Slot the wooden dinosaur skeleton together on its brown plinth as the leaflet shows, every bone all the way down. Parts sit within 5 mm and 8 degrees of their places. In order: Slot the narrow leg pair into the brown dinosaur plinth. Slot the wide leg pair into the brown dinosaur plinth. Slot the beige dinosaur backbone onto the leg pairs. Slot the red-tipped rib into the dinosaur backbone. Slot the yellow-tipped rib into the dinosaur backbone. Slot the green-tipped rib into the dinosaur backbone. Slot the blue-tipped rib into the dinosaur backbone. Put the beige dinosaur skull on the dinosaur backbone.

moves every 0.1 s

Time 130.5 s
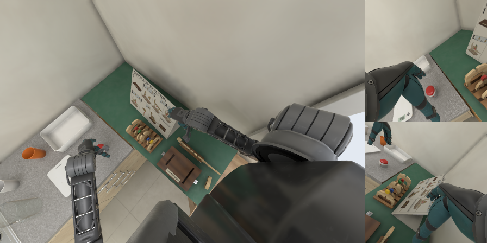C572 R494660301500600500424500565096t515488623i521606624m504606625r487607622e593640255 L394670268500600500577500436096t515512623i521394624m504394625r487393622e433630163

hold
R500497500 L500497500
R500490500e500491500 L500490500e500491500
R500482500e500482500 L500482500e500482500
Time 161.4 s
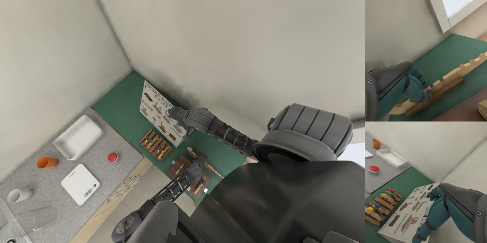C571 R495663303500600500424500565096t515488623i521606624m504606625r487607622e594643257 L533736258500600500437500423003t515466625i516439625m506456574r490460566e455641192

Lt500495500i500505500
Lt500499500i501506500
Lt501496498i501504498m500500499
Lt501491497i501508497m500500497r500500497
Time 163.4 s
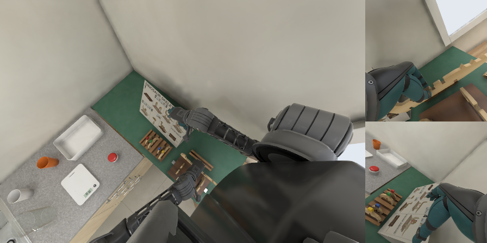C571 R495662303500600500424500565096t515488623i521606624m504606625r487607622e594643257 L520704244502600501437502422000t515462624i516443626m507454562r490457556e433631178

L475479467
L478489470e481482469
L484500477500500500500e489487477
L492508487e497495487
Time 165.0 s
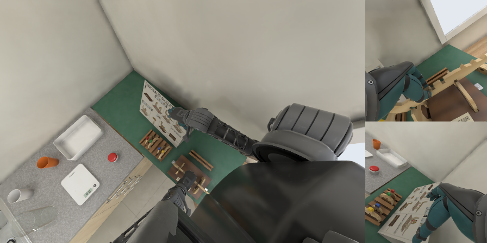C571 R495663303500600500424500565096t515488623i521606624m504606625r487607622e594643257 L511707232503600503438504422000t515462624i516443626m507454562r490457556e426625163

L500512500
L500512500
L500512500
L500511501
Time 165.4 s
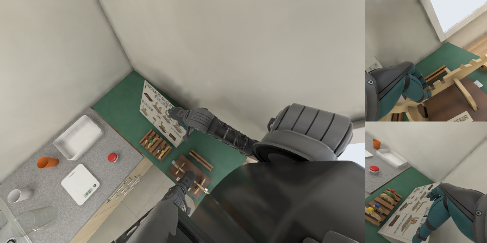C571 R495663303500600500424500565096t515488623i521606624m504606625r487607622e594643257 L511713232503600503438504422000t515462624i516443626m507454562r490457556e428627163

L500507500
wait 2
L500501500t501496499i501505499
Lt500501500i500501500
Lt500502500i500498500
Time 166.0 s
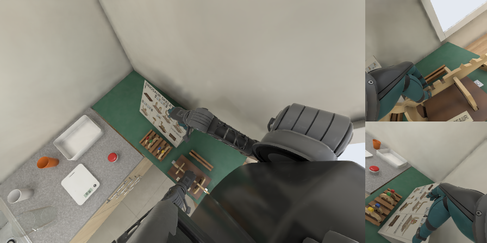C571 R495663303500600500424500565096t515488623i521606624m504606625r487607622e594643257 L511714232503600503438505422000t515464624i516442626m507454562r490457556e429628163

Lt500504500i499496500
Lt500510500i499489500m500500502r500501502
Lt500515500i499485499m500503504r500501505
Lt500512500i500489499m500502508r500501505
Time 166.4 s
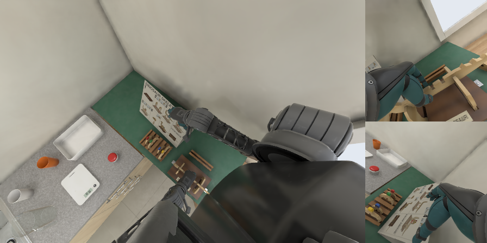C571 R495663303500600500424500565096t515488623i521606624m504606625r487607622e594643257 L511715232503600503438504422017t515475624i515430625m507456565r490458559e429628163

Lm500500506r500501505
Li500499500m500500506r500501505
Lm500500505r500501505
hold
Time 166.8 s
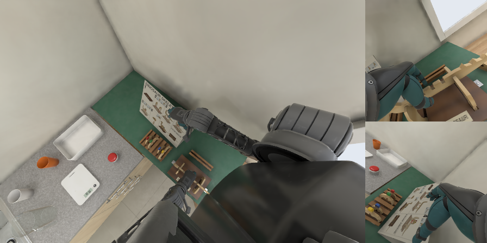C571 R495663303500600500424500565096t515488623i521606624m504606625r487607622e594643257 L511715232503600503438504422022t515479624i515427625m507457573r490460565e429628163

hold
hold
L500493500
L499484500
L499474503
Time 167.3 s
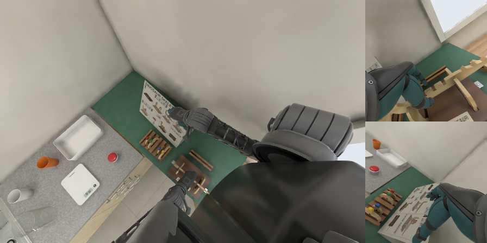C571 R495663303500600500424500565096t515488623i521606624m504606625r487607622e594643257 L511711232503600503438504422023t515479624i515427625m507457574r490460566e427626163

L501466509e488490511
L502463522e488490524
L501465534499500501500e491492534
L497471543
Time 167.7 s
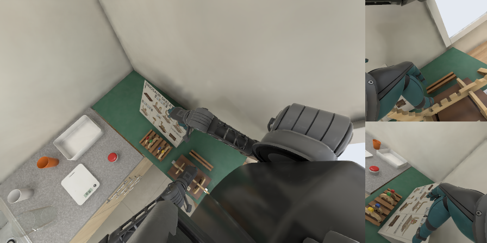C571 R495662303500600500424500565096t515488623i521606624m504606625r487607622e594643257 L511696241503600503438504421023t515479624i515427625m507457574r490460566e423622171

L491479548499501500500
L482488549
L474494548
L466501542500500501500
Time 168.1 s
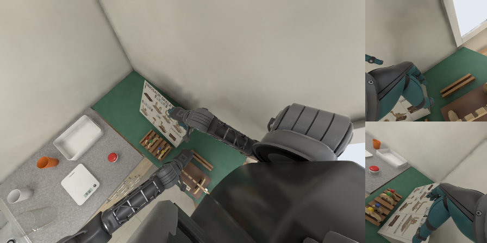C571 R495663303500600500424500565096t515488623i521606624m504606625r487607622e594643257 L504690261503600501438503422023t515479624i515427625m507457574r490460566e420616188

L460506537e489474525
L456510532500501501500e489471523
L453512528499501500500
L453513524
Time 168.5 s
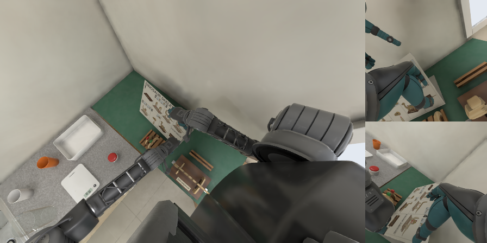C571 R495662303500600500424500565096t515488623i521606624m504606625r487607622e594643257 L486694276502600501437502423023t515479624i515427625m507457574r490460566e415604198

L452514522
L452515520500500501500e499479519
L453514520e502501504
L454515518e505523488
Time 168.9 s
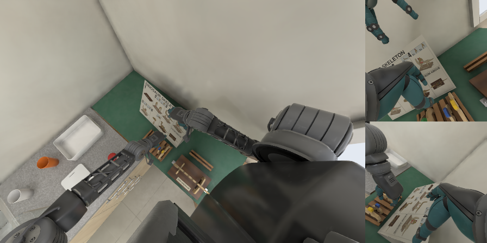C571 R494662303500600500424500565096t515488623i521606624m504606625r487607622e594643257 L465700285501600501437501423023t515479624i515427625m507457574r490460566e415597204

L452518516499500501500
L454519515
L458519514500501501500
L470518509
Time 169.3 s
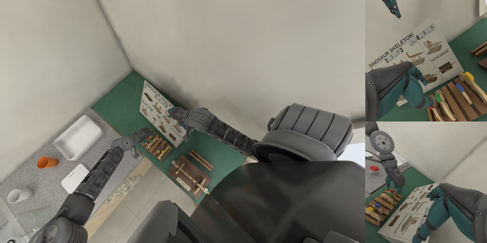C571 R494662303500600500424500565096t515488623i521606624m504606625r487607622e594643257 L447707291500600500437500422023t515479624i515427625m507457574r490460566e420609201

L484516506
L493510503
L498504501
hold
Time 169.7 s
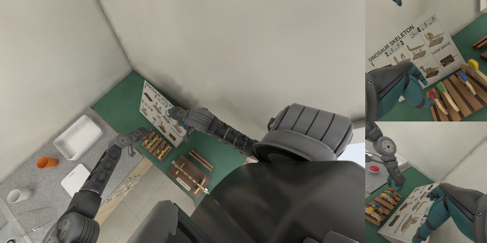C571 R494662303500600500424500565096t515488623i521606624m504606625r487607622e594643257 L441712293500600500436500423023t515479624i515427625m507457574r490460566e424614203

L500500500500500500500
L500500500
hold
L500504501
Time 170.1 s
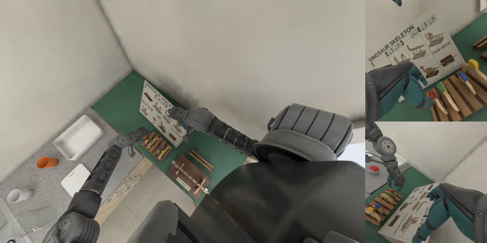C571 R495663303500600500424500565096t515488623i521606624m504606625r487607622e594643257 L441712293500600500436500423023t515479624i515427625m507457574r490460566e424614203

L498508502500499500500
L499511502
L499513501
L500513500
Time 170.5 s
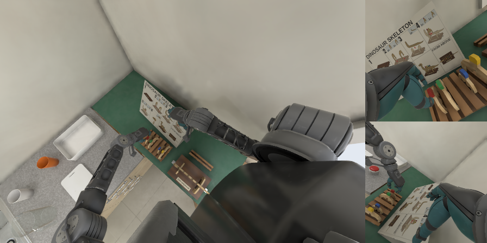C571 R495663303500600500424500565096t515488623i521606624m504606625r487607622e594643257 L440718293500600500437500422023t515479624i515427625m507457574r490460566e427617204

L500511499
L500507500
hold
hold
hold
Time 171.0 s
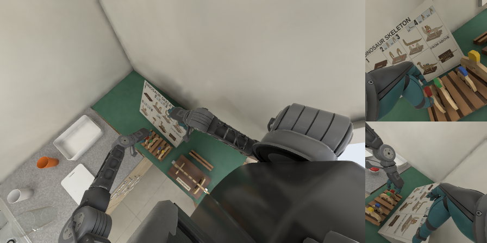C571 R495663303500600500424500565096t515488623i521606624m504606625r487607622e594643257 L440720293500600500437500422023t515479624i515427625m507457574r490460566e430619205

Lt500496500i500502500
Lt500495500i500503500
Lt500495500i500503500
Lt500496500i500503500
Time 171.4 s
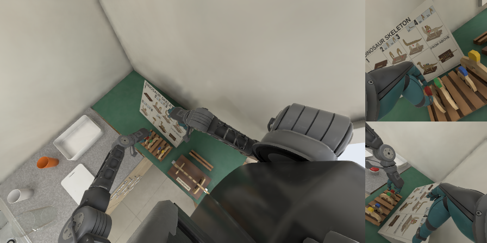C571 R495663303500600500424500565096t515488623i521606624m504606625r487607622e594643257 L440720293500600500437500422016t515474624i515430625m507457574r490460566e430619205

Lt500496500i500503500
Lt500496500i500503500
Lt500496500i500503500
Lt500496500i500503500
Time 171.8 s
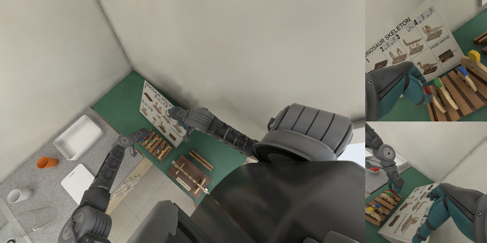C571 R495663303500600500424500565096t515488623i521606624m504606625r487607622e594643257 L440720293500600500437500422010t515470624i515433625m507457574r490460566e430619205

Lt500496500i500503500
Lt500496500i500499500
Lt500498499i500502499
Lt500494498i500507498m500500497r500500497
Lt500495498i501508498
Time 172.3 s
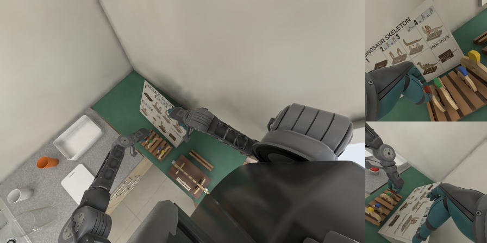C571 R495663303500600500424500565096t515488623i521606624m504606625r487607622e594643257 L440720293500600500437500422008t515468624i515433625m507457574r490460566e430619205

Lm500500497r500500497
Lm500500497r500500497
Li500505499m500500497
Lm500500497r500500497
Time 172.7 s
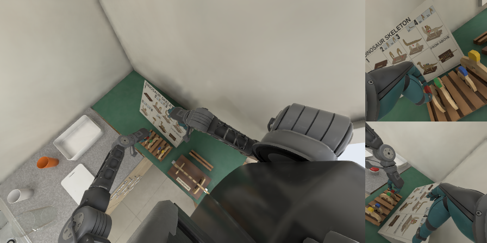C571 R495663303500600500424500565096t515488623i521606624m504606625r487607622e594643257 L440720293500600500437500422008t515468624i516435625m507456570r490459562e430619205

L500499500m500500497r500499497
L500494500
L500486500m500500497r500499498e488489497
L499474500e480480494
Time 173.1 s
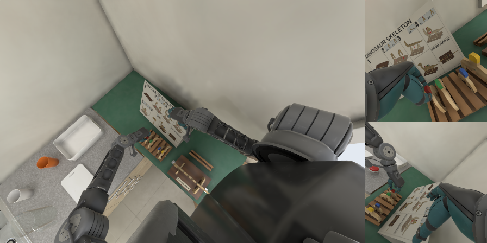C571 R495663303500600500424500565096t515488623i521606624m504606625r487607622e594643257 L440717294500600500437500422008t515468624i515435625m507456566r490458558e427617205

L500463499e475474491
L502454496e472468487
L506449493e472463486
L510448489e474461485
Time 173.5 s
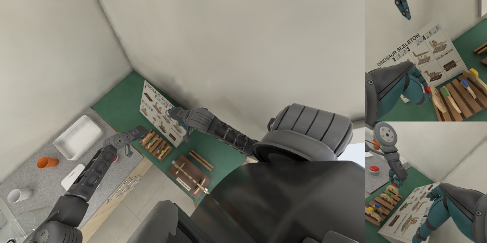C571 R495663303500600500424500565096t515488623i521606624m504606625r487607622e594643257 L441699292500600500437500422008t515468624i515435625m507456565r490458557e416603200

L515449486e477461485
L519452482e481462484
L523455479e485463486
L528459476e488466486
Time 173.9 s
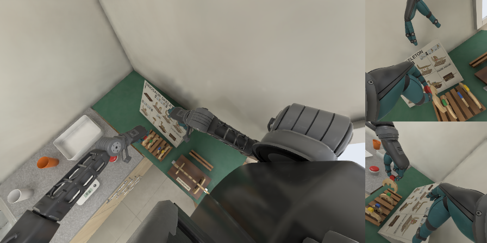C571 R494663303500600500424500565096t515488623i521606624m504606625r487607622e594643257 L449678285500600500437500422008t515468624i515435625m507456565r490458557e407586193

L531462474e490469485
L534466473500500499500e493475486
L536470472e495482486
L539475469e496489486
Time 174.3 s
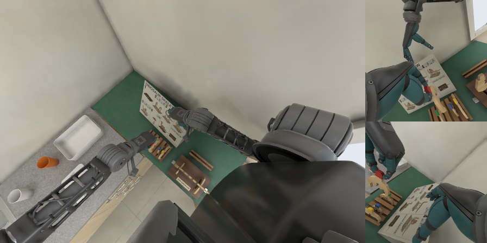C571 R494663303500600500424500565096t515488623i521606624m504606625r487607622e594643257 L463663273500600501437501422007t515468624i515435625m507456565r490458557e404575187

L540480468
L542486468
L543492467
L542501466
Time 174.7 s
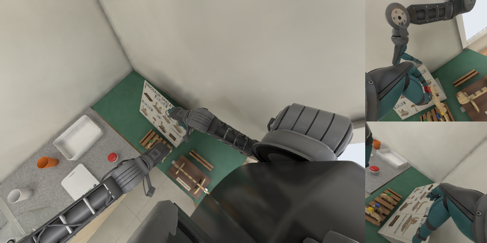C571 R495663303500600500424500565096t515488623i521606624m504606625r487607622e594643257 L481656259500600500437500422007t515468624i515435625m507456565r490458557e403578182

L540510466
L536521469
L532531472
L524541478e513540493
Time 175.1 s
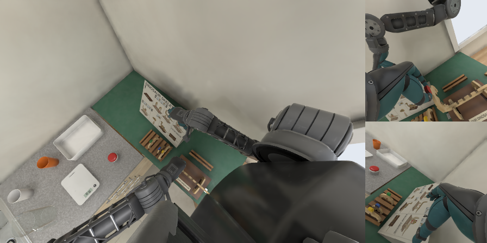C571 R495663303500600500424500565096t515488623i521606624m504606625r487607622e594643257 L497664246500600500437500422007t515468624i515435625m507456565r490458557e407594179

L516548483e514535492
L509550489e513530492
L505548493501500499500e513526493
L502539497
